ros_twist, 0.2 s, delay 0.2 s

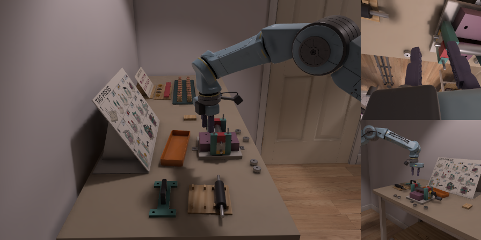R 715 94 153, -2 -4 -100, 98 -22 -1, 34. Base. Camera 127 605 529, 76 -51 -41, -57 -82 -3

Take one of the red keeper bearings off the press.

twist: {linear: {x: 0.016, y: -0.083, z: -0.121}, angular: {x: 0.06, y: -0.05, z: -0.50}}
gripper: {position: 0.034}
cmd_vel: {linear: {x: 0.000, y: 0.000}, angular: {z: 0.00}}
